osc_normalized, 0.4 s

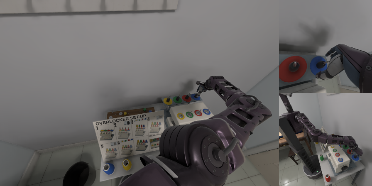R 141 -738 225, 3 13 -99, 33 -94 -11, 41, tips 12 3 105, 12 77 105, 5 38 57, -8 34 51, -18 33 45. Base. Head -45 46. Camera 106 -62 754, 49 -49 -72, -71 -71 0

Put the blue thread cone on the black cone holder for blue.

[0.176, 0.296, 0.251, -0.084, 0.003, 0.343, -0.07, 0.000, 0.000, 0.000, -0.001, -0.006, 0.001, 0.000, -0.006, 0.016, 0.000, -0.002, 0.007, 0.000, 0.005, 0.015, 0.000, 0.000, 0.000, 0.000, 0.000]
